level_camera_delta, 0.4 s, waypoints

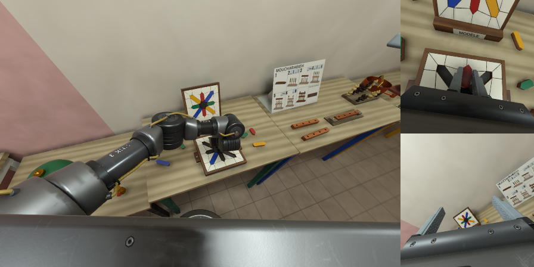R 419 120 290, -24 16 96, 90 41 16, 110. L 86 624 428, -15 76 63, 97 0 23, 22. Base. Head 1 53. Camera 1487, 0 80 60, 100 0 0

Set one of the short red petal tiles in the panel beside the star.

R499500500500500500500 L502505499500491500491 B500500500
